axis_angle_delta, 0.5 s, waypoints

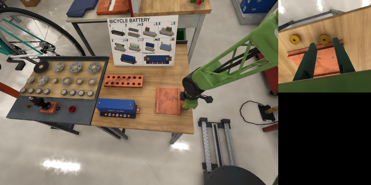R 672 -91 37, 1 0 -100, -64 77 0, 38. Camera 595 225 727, 41 -25 -88, -69 -71 -12

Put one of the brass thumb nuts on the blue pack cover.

position: 0.1 0.0 -3.2; rotation: -0.71 0.69 -0.15 0.2
